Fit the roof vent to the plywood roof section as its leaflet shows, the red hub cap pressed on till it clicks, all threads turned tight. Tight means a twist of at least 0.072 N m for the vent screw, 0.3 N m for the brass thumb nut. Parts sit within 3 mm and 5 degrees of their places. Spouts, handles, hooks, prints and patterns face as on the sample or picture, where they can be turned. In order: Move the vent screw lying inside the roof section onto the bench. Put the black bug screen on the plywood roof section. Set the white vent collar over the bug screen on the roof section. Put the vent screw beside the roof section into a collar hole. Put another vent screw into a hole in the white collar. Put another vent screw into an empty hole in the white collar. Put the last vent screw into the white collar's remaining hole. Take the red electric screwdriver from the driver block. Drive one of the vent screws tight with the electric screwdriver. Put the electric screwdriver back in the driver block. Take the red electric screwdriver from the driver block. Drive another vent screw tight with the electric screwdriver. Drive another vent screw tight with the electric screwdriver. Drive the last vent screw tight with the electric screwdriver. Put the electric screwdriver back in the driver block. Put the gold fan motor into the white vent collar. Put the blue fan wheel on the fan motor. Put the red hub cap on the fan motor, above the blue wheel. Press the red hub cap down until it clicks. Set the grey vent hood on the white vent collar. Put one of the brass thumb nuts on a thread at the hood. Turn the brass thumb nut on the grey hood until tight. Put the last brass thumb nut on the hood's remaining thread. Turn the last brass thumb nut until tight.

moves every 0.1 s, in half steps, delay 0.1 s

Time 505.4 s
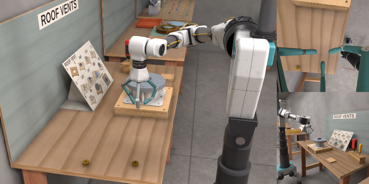C525 R501668566500600500583500444041t500473667i523513667m476513667e563602634

R497534432500476500500e461524474
R494534435501476502500
R495536436500476500500
R495536436500476500500
R497536435498476501500
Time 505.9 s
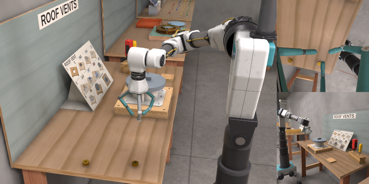C525 R500677552500600500592500460041t500473667i523513667m476513667e552610626

R497538435498476501500
R495538436500476503500
R496538438501476502500
R495538436501476502500
R495538436500476500500
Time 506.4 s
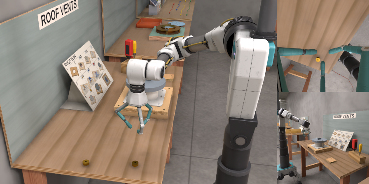C525 R499684541500600500597500475041t500473667i523513667m476513667e546615620

R497538435500476500500
R496536438500476500500
R496536438500476500500
R496538438500476500500
R496538438498476501500
